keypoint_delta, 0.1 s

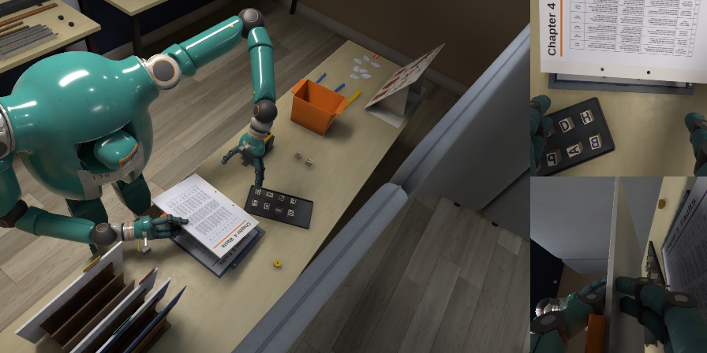R -102 1034 588, 98 -6 21, 6 100 -2, 0, tips 0 -12 145, 12 4 144, -12 7 145. L 68 979 774, -21 93 -30, -81 1 59, 126, tips 0 75 145, 12 -74 147, -12 -74 147. Base. Camera 1152, 12 78 61, 99 -15 0

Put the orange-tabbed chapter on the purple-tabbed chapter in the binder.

R506514501500493494501493494t500532480i500482490m500477487 L500500500 B500500500
